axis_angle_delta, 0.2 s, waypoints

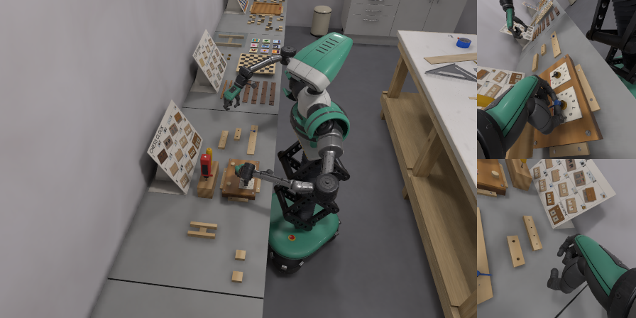R 390 -300 995, 1 -1 -100, 90 43 0, 16, tips 17 25 107, 17 69 108, 6 43 74, -10 41 66, -22 39 60. L 411 207 921, 7 -9 -99, 13 99 -8, 2, tips 18 -34 106, 18 -58 108, 6 -44 69, -10 -41 62, -22 -40 56. Base. Camera 661 1355 2155, -14 -72 -68, -98 18 1

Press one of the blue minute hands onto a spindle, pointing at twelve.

right position: 0.0 0.0 0.0; gripper: 1.6; thumb: 0.0 0.0 0.0; index: 0.0 0.0 0.0; middle: 0.0 0.1 -0.1; ring: 0.0 0.0 -0.1; little: 0.0 0.0 0.0
left position: 0.0 0.0 0.0; rotation: 0.00 -0.01 -1.00 0.5; gripper: 0.1; thumb: 0.0 0.0 0.0; index: 0.0 0.1 0.0; middle: 0.0 0.0 0.1; ring: 0.0 0.0 0.0; little: 0.0 0.0 0.0
base: 0.0 0.0 0.0
